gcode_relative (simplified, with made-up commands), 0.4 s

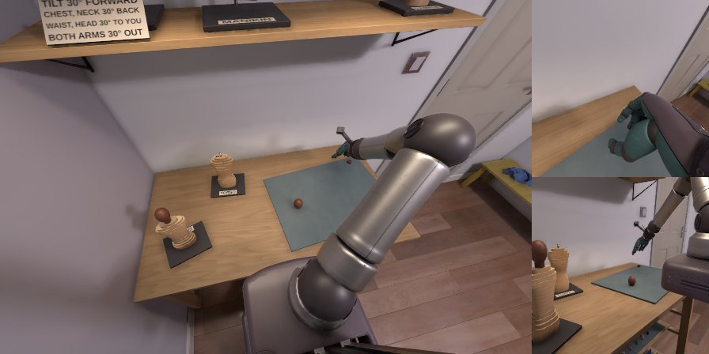R 599 -331 140, 35 29 -89, 63 -78 0, 19, tips 15 23 124, 15 70 125, 6 43 75, -10 40 67, -22 39 59. Base. Camera 16 136 806, 61 -13 -79, -21 -98 0

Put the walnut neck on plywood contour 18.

G91 G1 X9.6 Y-85.3 Z-29.9 A0.3 B0.1 C5.8 S19.3
